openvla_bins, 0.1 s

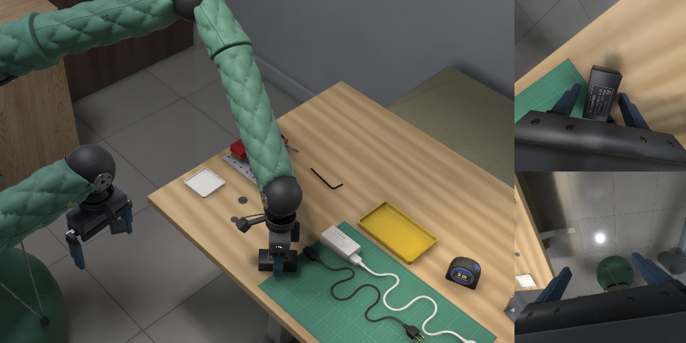R -301 143 1364, -4 71 70, -64 52 -56, 110. L 48 204 1625, -2 73 68, 3 -68 73, 70. Camera 1310, 4 -71 -70

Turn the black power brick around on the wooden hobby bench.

128 128 128 128 128 128 255 128 128 128 128 128 128 70
